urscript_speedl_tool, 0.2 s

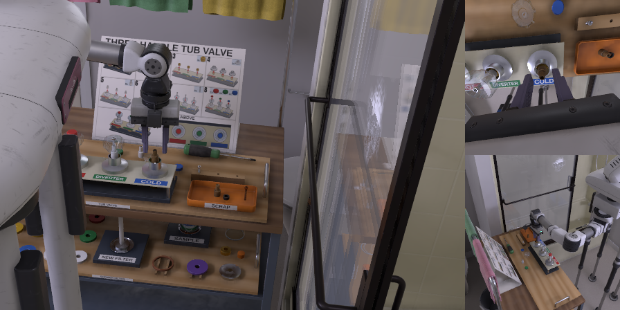R -140 721 1205, -1 100 -1, 100 1 5, 34. Base. Camera 1700, 3 52 85, 100 -7 0

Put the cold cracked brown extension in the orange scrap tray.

speedl(in_tool([0.003, -0.003, 0.070, 0.00, 0.00, 0.00]), a=5)
rq_move(175)
set_base([0.000, 0.000, 0.00])
